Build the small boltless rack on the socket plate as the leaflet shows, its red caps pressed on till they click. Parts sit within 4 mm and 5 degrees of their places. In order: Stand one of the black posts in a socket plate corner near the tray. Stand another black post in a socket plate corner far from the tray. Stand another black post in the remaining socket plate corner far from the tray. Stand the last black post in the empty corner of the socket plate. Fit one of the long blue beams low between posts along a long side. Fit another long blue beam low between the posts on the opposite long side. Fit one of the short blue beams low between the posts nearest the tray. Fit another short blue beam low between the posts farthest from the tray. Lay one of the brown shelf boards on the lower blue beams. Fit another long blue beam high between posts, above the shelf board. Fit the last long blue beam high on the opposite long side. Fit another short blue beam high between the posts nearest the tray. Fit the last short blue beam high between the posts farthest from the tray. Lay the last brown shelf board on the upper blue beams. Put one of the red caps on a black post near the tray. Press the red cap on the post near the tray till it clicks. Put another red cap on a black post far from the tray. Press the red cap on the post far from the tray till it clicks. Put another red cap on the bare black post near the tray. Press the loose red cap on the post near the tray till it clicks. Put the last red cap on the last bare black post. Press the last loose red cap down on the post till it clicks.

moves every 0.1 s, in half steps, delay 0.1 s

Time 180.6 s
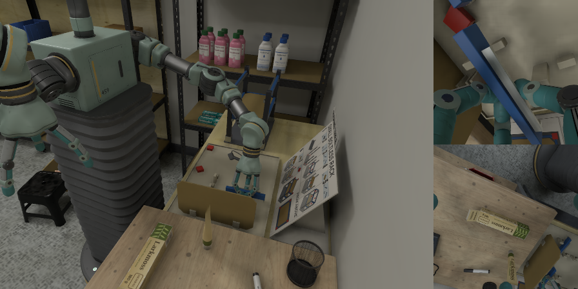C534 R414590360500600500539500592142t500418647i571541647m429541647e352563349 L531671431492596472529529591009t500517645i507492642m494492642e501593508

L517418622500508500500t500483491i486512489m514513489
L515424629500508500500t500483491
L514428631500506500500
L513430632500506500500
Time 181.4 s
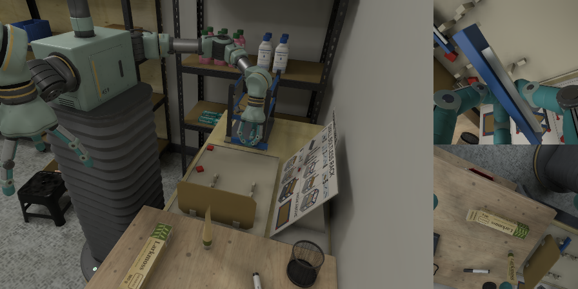C534 R414590360500600500539500592142t500418647i571541647m429541647e352563349 L536645475491596472536529589008t500516644i506492642m495492642e506574555

L503426630503500501500
L503424630
L500424629503498501500
L498426628
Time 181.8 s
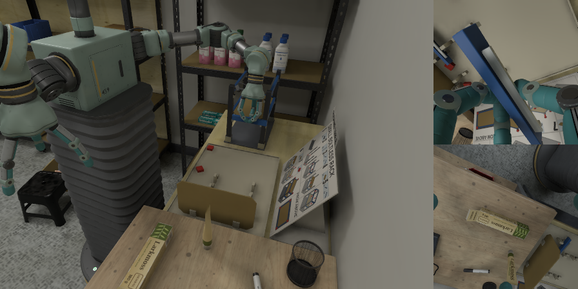C534 R414590360500600500539500592142t500418647i571541647m429541647e352563349 L537632498491596473536528589008t500516644i506492642m495492642e499567573

L495428627503496501500
L494436621503496501500
L495460603503494501500
L497484578501496502500
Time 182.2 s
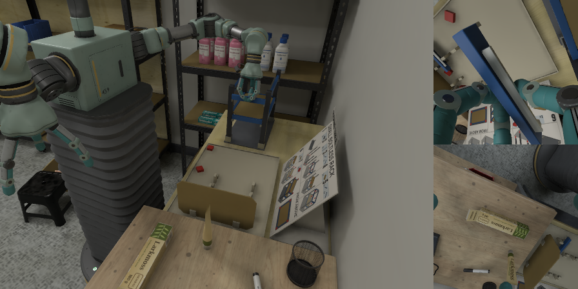C534 R414590360500600500539500592142t500418647i571541647m429541647e352563349 L536620520492596474533528590008t500516644i506492642m495492642e491563588

L500498544e488496516
hold
L499498503
hold
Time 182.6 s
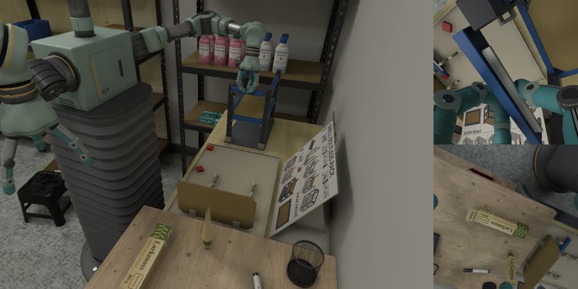C534 R414590361500600500539500592142t500418647i571541647m429541647e352563349 L537619528491596474532528591008t500516644i506492642m495492642e489562591

hold
hold
hold
L498498501
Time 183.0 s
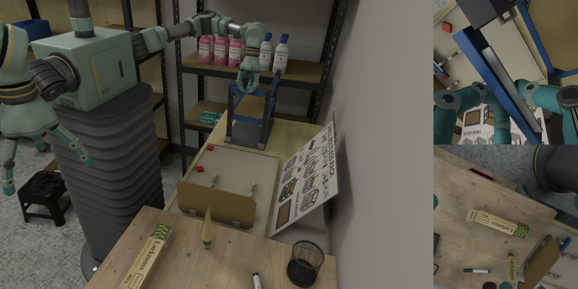C534 R414590360500600500539500592142t500418647i571541647m429541647e352563349 L536619528491596474532528591008t500516644i506492642m495492642e489562591

L500500500
hold
hold
hold
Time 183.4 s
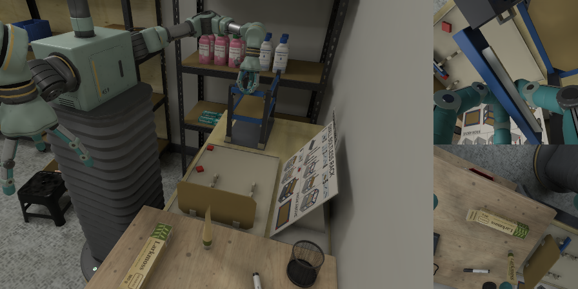C534 R414590360500600500539500592142t500418647i571541647m429541647e352563349 L537620528491596474532528591008t500516644i506492642m495492642e489562591

hold
L500500500500498500500
L503504501501494502500
L505504507501486502500
L506504513501478502500
L505502515500474500500
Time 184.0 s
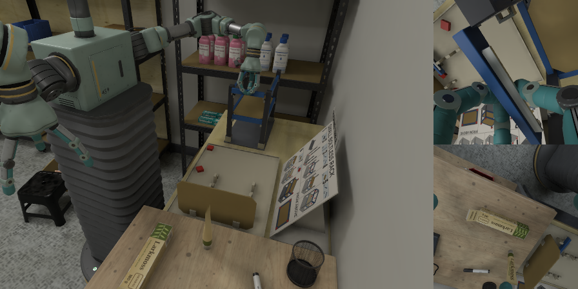C534 R414590360500600500539500592142t500418647i571541647m429541647e352563349 L538621528492596474527528592008t500516644i506492642m495492642e489563591

L506500513500480500500
L507498510500492500500
L508498508500504500500
L507500510500516500500
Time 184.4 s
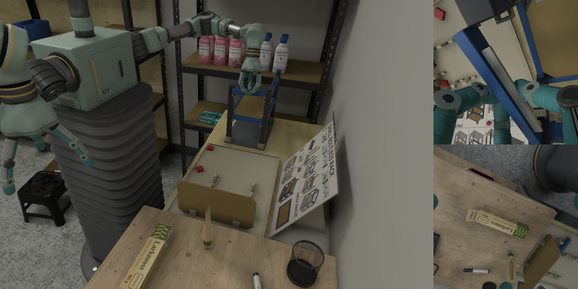C534 R414590361500600500539500592142t500418647i571541647m429541647e352563349 L539621530494596473517528595008t500516644i506492642m495492642e488563592

L506498513500522500500
L502498514500520500500
L499498512500516500500
L497502508
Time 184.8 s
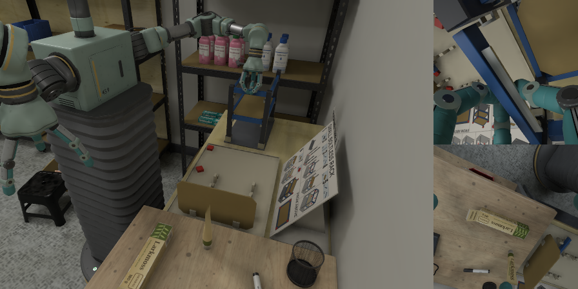C534 R414590360500600500539500592142t500418647i571541647m429541647e352563349 L540621532491596474528528592008t500516644i506492642m495492642e489563591

L495504504
L496508502
L496510502
L498510501
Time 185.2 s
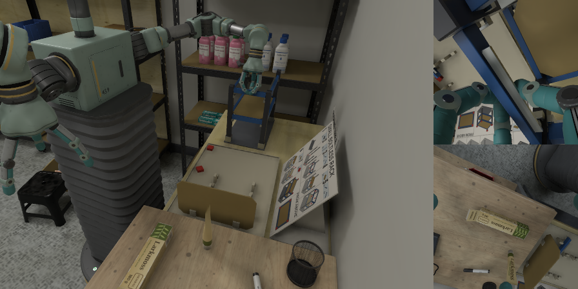C534 R414590360500600500539500592142t500418647i571541647m429541647e352563349 L540623533490596474531528591008t500516644i506492642m495492642e489564591

L497510499
L497510497
L495508498
L495504498
